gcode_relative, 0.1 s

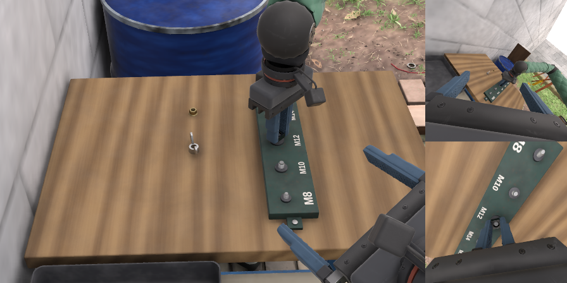R 646 -338 889, 0 0 -100, 86 51 0, 18. L 725 32 1135, 26 -94 -23, -86 -33 39, 110. Camera 932 389 1575, -16 -72 -68, -97 24 -1

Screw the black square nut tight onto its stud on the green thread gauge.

T1 G91 G1 X-0.5 Y0.6 Z-0.1 A0.2 B0.3 C-4.0 S33.9
T2 G91 G1 X0.3 Y0.2 Z-0.1
